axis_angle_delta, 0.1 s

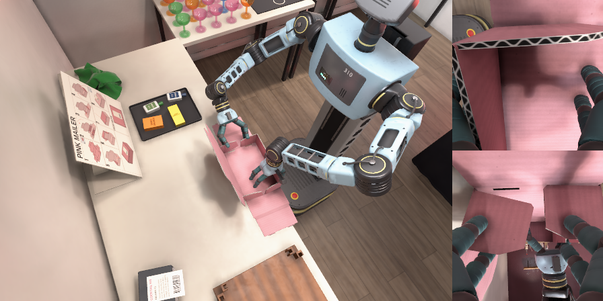R 474 -83 887, 3 82 -58, -100 7 5, 78, tips 19 -49 131, 19 45 131, -19 46 131, -19 -44 131. L 433 101 832, 4 -1 -100, 99 -11 4, 111, tips 19 63 131, 19 -64 130, -19 -64 131, -19 63 131. Base. Camera 836 417 1886, -26 -42 -87, -86 50 2

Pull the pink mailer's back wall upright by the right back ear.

right position: -1.0 0.9 -1.0; rotation: 0.07 -0.57 -0.82 2.2; gripper: 6.8; thumb: -0.1 0.6 0.0; index: 0.0 -0.7 0.0; middle: 0.0 -0.7 0.0; ring: 0.0 0.6 0.0
left position: 0.0 0.1 -0.6; rotation: 0.15 0.99 0.00 2.0; gripper: 10.8; thumb: 0.0 -0.3 0.1; index: 0.0 0.0 0.0; middle: 0.0 0.0 0.0; ring: 0.0 -0.5 0.2
base: 0.0 0.0 0.0
